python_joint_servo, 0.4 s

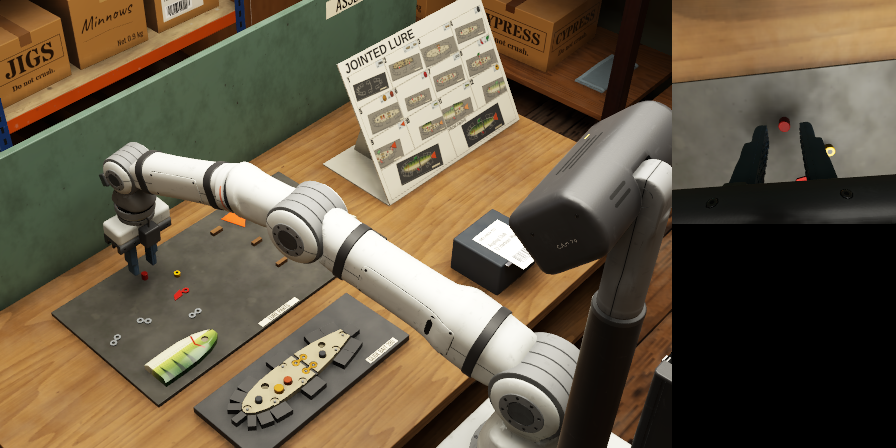R joints -8 71 36 -1 71 10, 821 106 50, 6 -1 -100, -2 -100 0, 28. Torso joints 471. Base. Camera -351 843 1312, 52 -55 -66, -73 -69 0
arm.servo_j([-0.143, 1.231, 0.620, -0.015, 1.233, 0.170])
arm.gripper.move(0.028)
torso.move(0.471)
base.move(0.000, 0.000, 0.000)

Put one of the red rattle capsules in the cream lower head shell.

arm.servo_j([-0.143, 1.255, 0.621, -0.015, 1.207, 0.171])
